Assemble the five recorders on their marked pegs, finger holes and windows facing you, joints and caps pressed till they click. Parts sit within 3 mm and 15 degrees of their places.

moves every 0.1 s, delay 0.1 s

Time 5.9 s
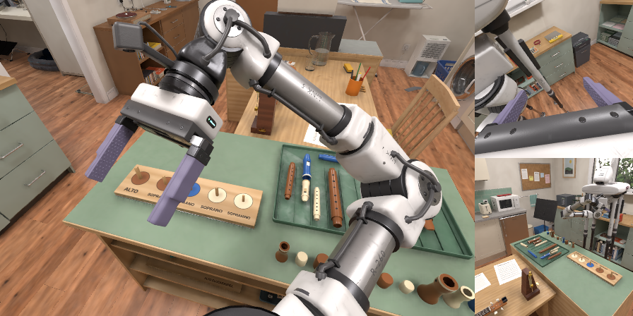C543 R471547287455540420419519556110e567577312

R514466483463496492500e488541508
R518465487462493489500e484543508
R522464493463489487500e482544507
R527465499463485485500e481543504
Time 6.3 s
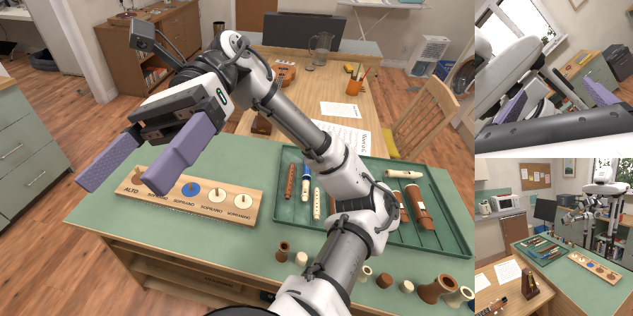C543 R478533281466499406421555527110e560595315

R531467505464480483500e479544502
R535469512465475482500e477544500
R539472518468468481500e475542499
R543477521473459481500e474536500
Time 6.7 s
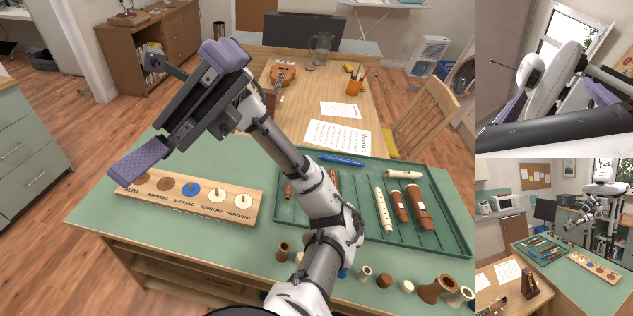C543 R493520286494456410441574468110e551613315

R543482522480451482500e475525503
R540486522488447484500e477514506
R534489524495445488500e479502511
R528491529499444492500e481495514
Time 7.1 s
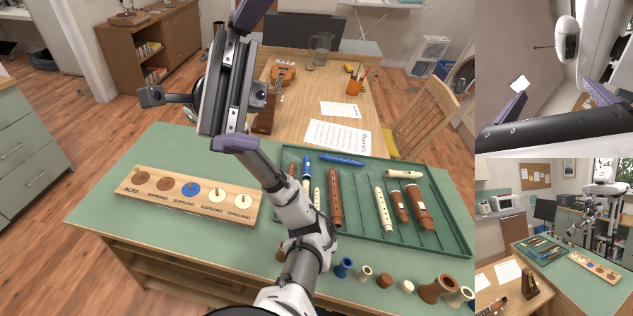C543 R510513296541436435501571430110e542620317

R520492536500444495500e480493514
R513495543502443498500e476493515
R508499541504446505500e466494517
R511504525505461514500e454499517
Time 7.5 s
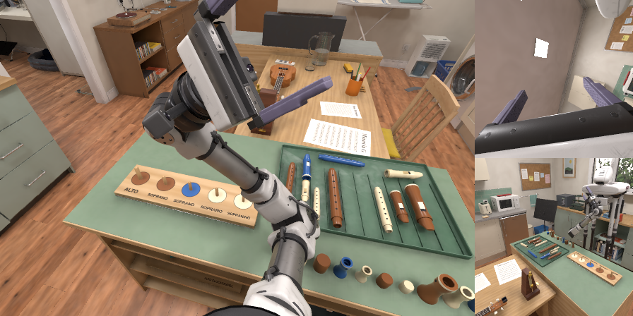C543 R516511313575436482552573456110e531618323

R518510505505479521500e447501514
R523518494502492525500e445504510
R524524493500497526500e445505505
R523529496497498525500e446506500
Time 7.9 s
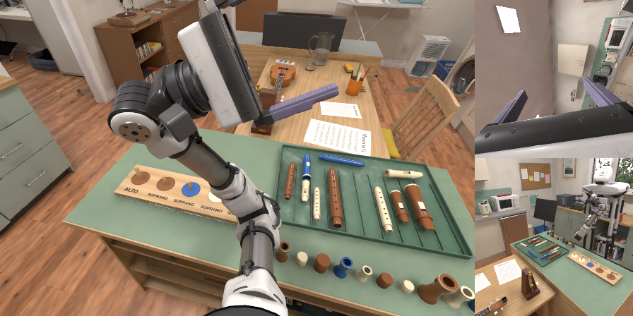C543 R525518313594465497532589468110e508619327

R522533499495499525500e448506496
R526533499495502524500e455503495
R535527495495506522500e469497498
R546520491496510519500e484491503
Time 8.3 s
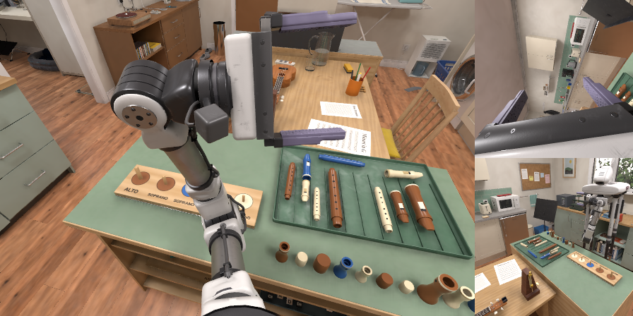C543 R537531313600498496500592461110e491621325

R553517487497512517500e495487506
R555518485497513515500e499487506
R553521483496513515500e501487506
R550526483495512515500e501487506
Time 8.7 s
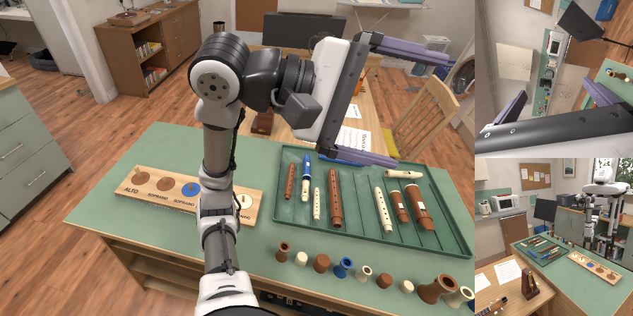C543 R562540307594523475468586459110e489616328

R547530482495510515500e501488505
R544534482495509515500e500488505
R540537483495508516500e500489505
R536540484495507516500e500489505
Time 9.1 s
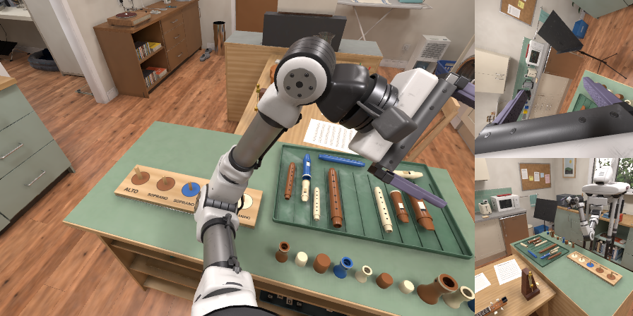C543 R578553301584539463448574459110e489611330

R532542484495507515500e500490504
R528544484495506515500e499492503
R524546486494505515500e499492502
R520547486495504515500e498492503
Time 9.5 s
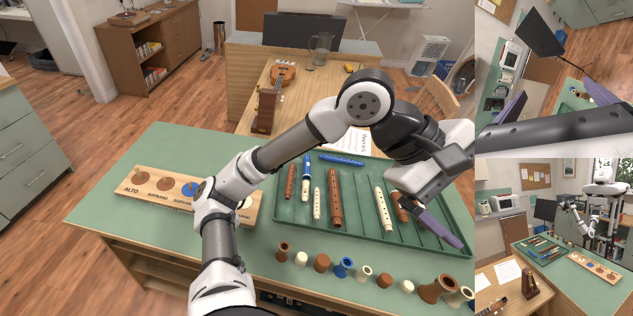C543 R591572294570552452429557459110e489608331

R516548487496503514500e498491503
R512549487500504515500e502489504
R507551487506507516500e504481507
R500549488513510515500e510473508
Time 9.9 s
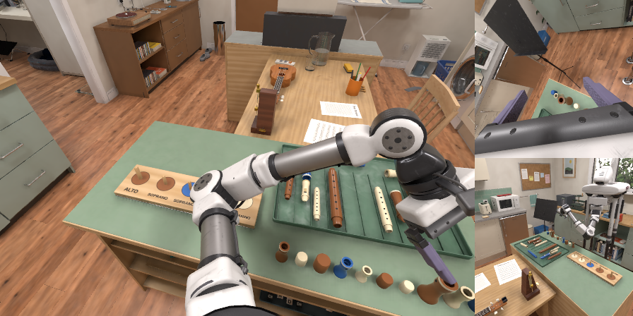C543 R596593289554566448416540464110e490603333

R495542493518512514500e510469510
R491533497520512512500e514468508
R490526501520512510500e515469506
R490521503518512509500e513471505
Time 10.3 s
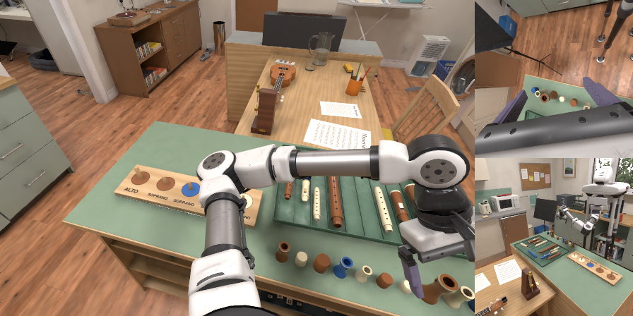C543 R593609287531587461405530490110e495590336

R490518505517511509500e512471504
R490515507515510509500
R491512508514509508500
R492510508513508507500
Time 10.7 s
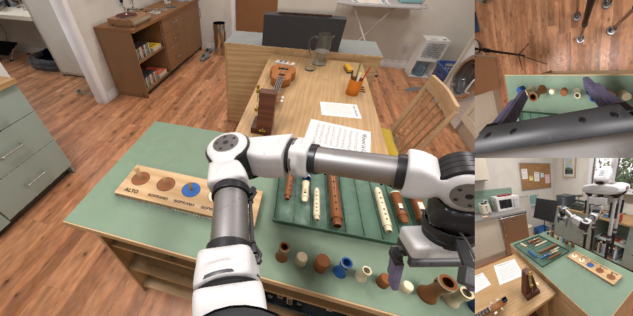C543 R589616290513597481402516512110e500580337

R493507508512507506500
R494505507510506506500e508481500
R494504507508505505500
R495503506507505504500
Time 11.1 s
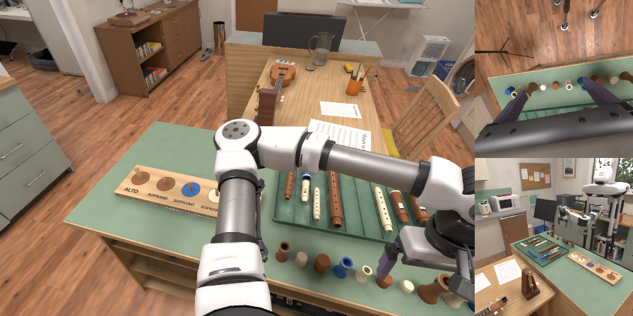C543 R586618293505600493402506521110e504572337

R496502505506504503500
R497502504505503503500
R498501503503502502500
R499500502
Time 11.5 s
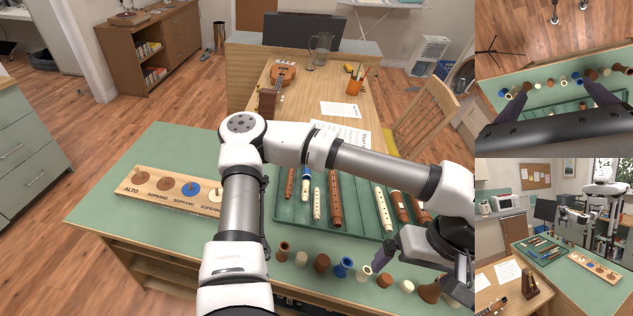C543 R585618294500600500403500526110e505569337

hold
hold
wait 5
R500501498499499501500
R500501495497497501500e500497500
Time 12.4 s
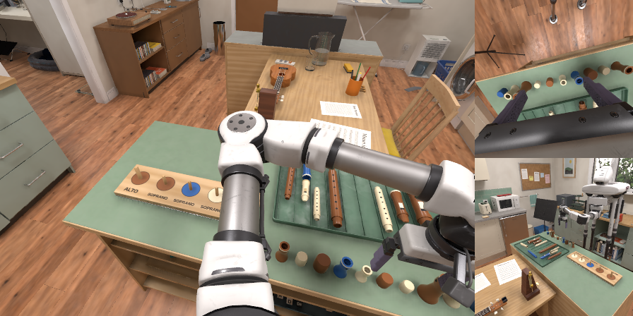C543 R585618294500600499403500526110e506569337

R500502491495495501500e499495500
R499502487493493501500e499498500
R499502483490491501500e498501500
R500501479488489502500e499500500
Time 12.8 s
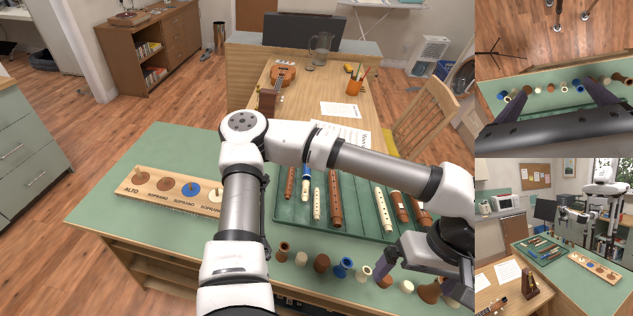C543 R585619289499599489401501516110e505568337

R500499476486486503500e498499500
R500497473484483504500e497500500
R501495470482481506500e498499500
R502493468480479508500e498499500
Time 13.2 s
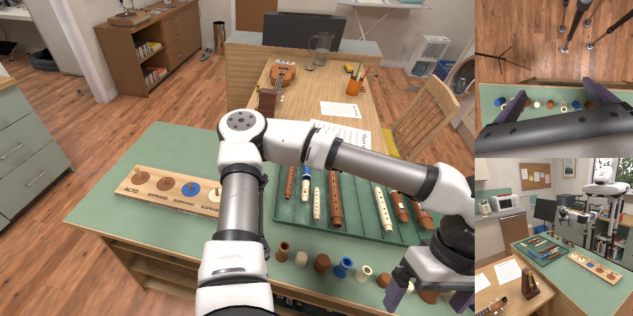C543 R585618278499594466400496492110e505567337

R504489467478476510500e497499500
R507484467476473512500e496499500
R511480468475471515500e497498500
R514476470474469518500e496498500
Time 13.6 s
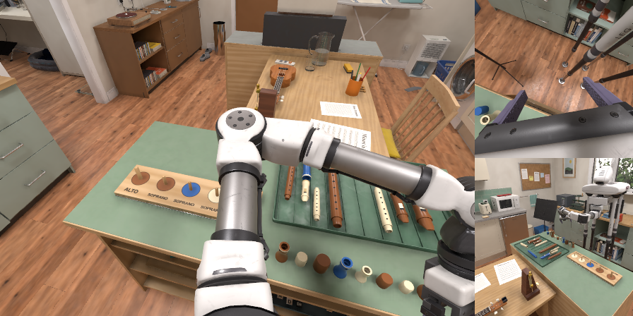C543 R588612264503577437413471461110e504567337

R519472474472467521500e496500500
R524468479470465524500e495500500
R529466486468464527500e494499500
R534467495467463531500e494498500
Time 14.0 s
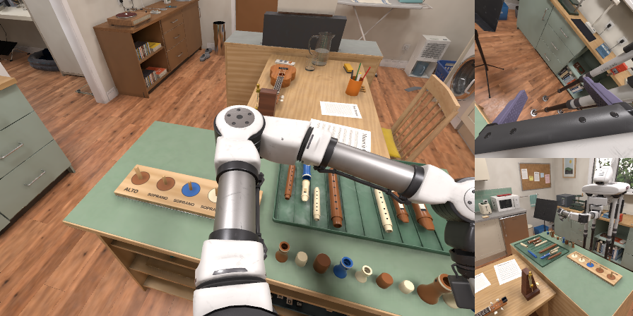C543 R598599255520548414456426449110e502565336

R540468505465463534500e496500500
R544472514462463536500e497502500
R546480520461462535500e496502500
R542493520465464532500
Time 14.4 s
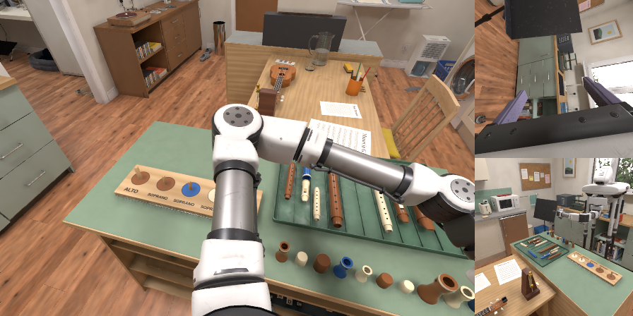C543 R617587260552517416521403493110e501565336

R533506514472468526500
R522514506480473520500
R513517501486475516500
R506513503489475516500
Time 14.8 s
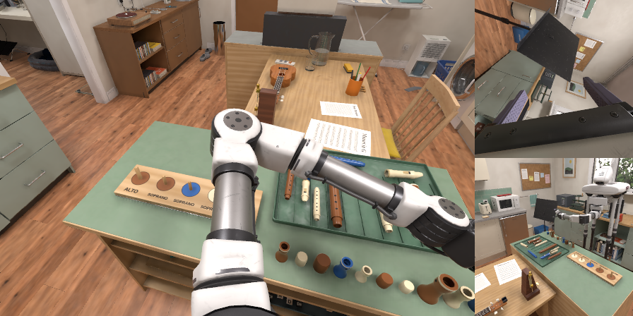C543 R627592264578514439544419538110e500569337

R505507514486473520500
R509504530476468525500
R512506543465463529500
R510512549458460530500
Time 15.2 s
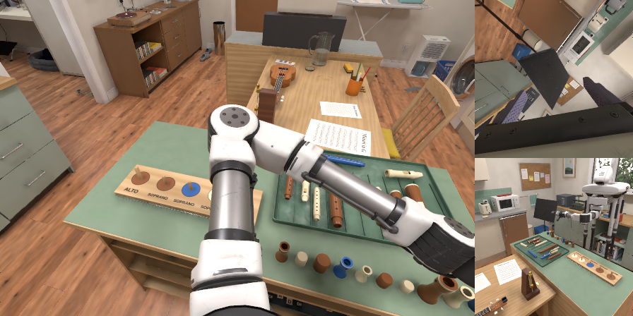C543 R631594275591529471539457581110e499565336

R503516546456460530500
R495519539456460529500
R486521530458461528500e504500500
R479522522461461527500e504498500
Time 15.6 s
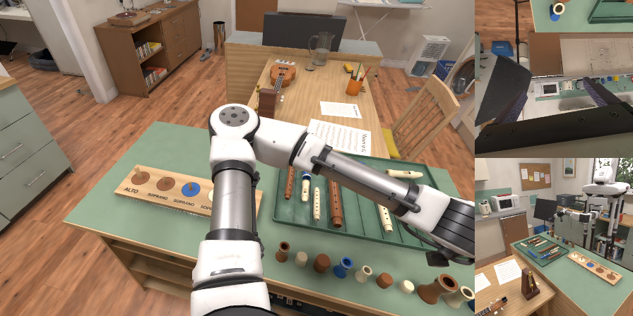C543 R629602292582557495487526596110e501565336

R472520514463462527500
R467518507466463528500
R464514503470464527500
R464510503475465525500e502499500
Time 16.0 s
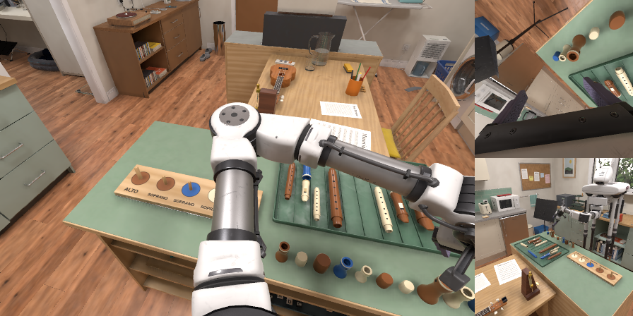C543 R616610295556583498429549550110e502564336

R466507505480467522500
R470505509485468519500e498498500
R473503512490469516500e498496499
R475502513492471514500e496496499
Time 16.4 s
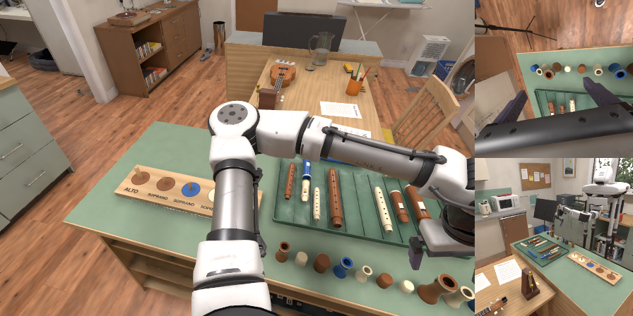C543 R602612298532595496405532499110e501563336

R478501513494472512500e496495499
R480500512496474511500e498496499
R481500511497477510500e497497499
R482499511498479509500e497497499
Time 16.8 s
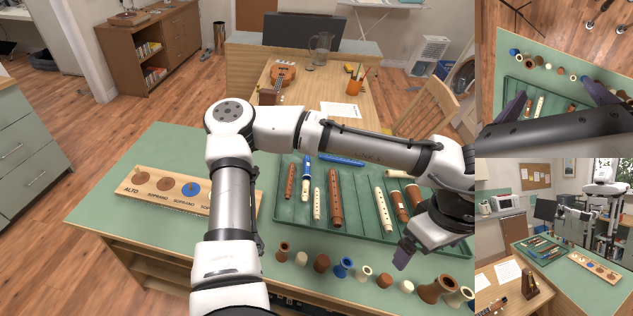C543 R593612303517599498409514461110e499561336

R484499510499480508500e498496499
R486498508500483507500e499496499
R488499506500486506500e498499500
R490498505500488505500e498499500
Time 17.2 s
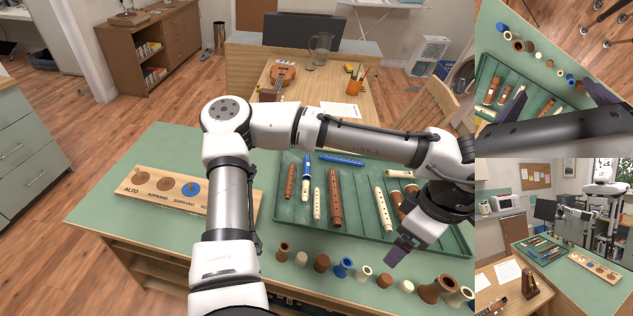C543 R586612307506600499423504437110e498561336

R492499504500490504500e498499500
R493499503500492503500
R496499502500495502500
R498499502500497502500
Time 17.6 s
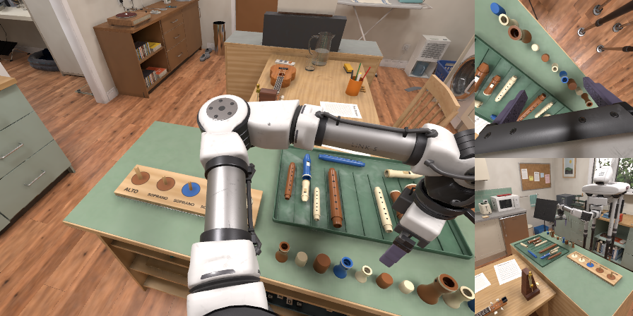C543 R584611308502600499429501429110e497560335

R499500501
R500500500500500500500
hold
hold
R500508500500500500460
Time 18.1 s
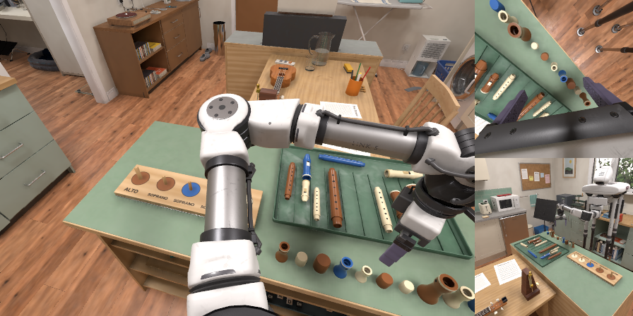C543 R584611308501600499430500429110e497560335

R500518500500500500460
R500528499500500500460
R500535500500500500460
R500542500500500500460
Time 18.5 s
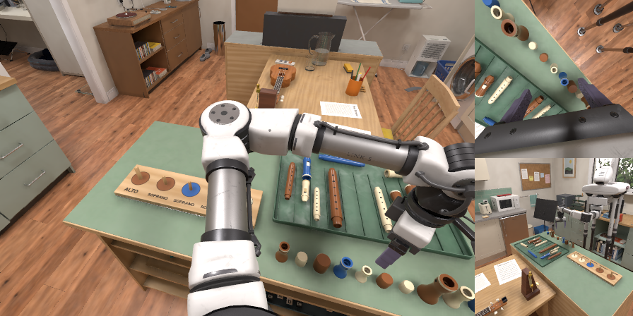C543 R584622308501600499430500429077e497565336

R500545499500500500460
R500540499500501500472e500518502
R500532500e500513501
R500521500e499509501
